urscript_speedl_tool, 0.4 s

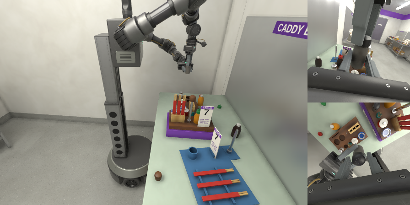R 245 286 1014, 0 100 0, -45 0 -90, 43. L 243 337 1016, 0 0 -100, -100 0 0, 33. Base. Camera 1507, 0 51 86, 100 0 0

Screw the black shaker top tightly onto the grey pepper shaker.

speedl(in_tool([-0.001, -0.003, 0.000, -0.01, -0.01, -2.07]), a=5) # right
rq_move(156) # right
speedl(in_tool([0.000, 0.000, 0.000, 0.00, 0.00, 0.00]), a=5) # left
rq_move(193) # left
set_base([0.000, 0.000, 0.000])
